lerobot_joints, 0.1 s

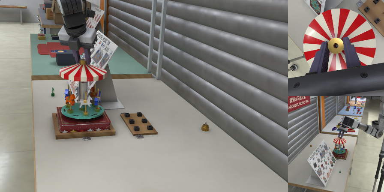R joints -40 114 92 126 88 99 35, 642 -63 245, 24 44 -87, 87 -49 0, 27. Torso joints 677. Base. Camera 487 -1216 509, 30 90 -31, 95 -29 7
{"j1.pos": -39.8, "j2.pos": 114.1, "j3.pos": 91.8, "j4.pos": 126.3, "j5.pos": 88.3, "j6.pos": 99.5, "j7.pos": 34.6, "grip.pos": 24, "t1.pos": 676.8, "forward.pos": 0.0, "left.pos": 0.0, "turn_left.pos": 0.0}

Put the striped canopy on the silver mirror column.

{"j1.pos": -39.6, "j2.pos": 113.7, "j3.pos": 92.5, "j4.pos": 126.4, "j5.pos": 88.9, "j6.pos": 99.2, "j7.pos": 34.3, "grip.pos": 0, "t1.pos": 676.8, "forward.pos": 0.2, "left.pos": 0.1, "turn_left.pos": 0.0}
